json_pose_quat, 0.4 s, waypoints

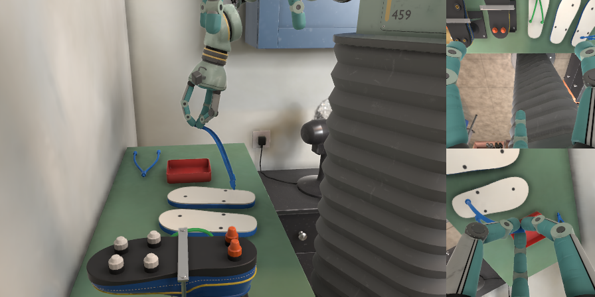R 311 -416 991, 26 -10 -96, 11 -99 13, 8, tips 0 -10 145, 9 4 145, -14 7 146. L 446 -81 1242, 0 0 -100, 0 -100 0, 142, tips 0 82 147, 71 -41 147, -71 -41 147. Base. Camera 774 336 1257, -55 -76 -36, -81 59 0
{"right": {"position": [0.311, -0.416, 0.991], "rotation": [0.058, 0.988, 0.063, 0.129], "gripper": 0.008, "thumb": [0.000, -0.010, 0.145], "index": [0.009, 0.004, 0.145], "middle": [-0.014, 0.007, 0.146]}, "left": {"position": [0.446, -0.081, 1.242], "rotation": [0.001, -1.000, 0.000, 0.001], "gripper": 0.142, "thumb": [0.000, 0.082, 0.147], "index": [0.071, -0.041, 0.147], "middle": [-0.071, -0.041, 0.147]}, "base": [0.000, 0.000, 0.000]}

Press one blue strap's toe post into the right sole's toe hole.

{"right": {"position": [0.305, -0.424, 0.993], "rotation": [0.062, 0.989, 0.048, 0.125], "gripper": 0.000, "thumb": [-0.002, -0.004, 0.142], "index": [-0.007, 0.003, 0.137], "middle": [0.010, -0.004, 0.131]}}
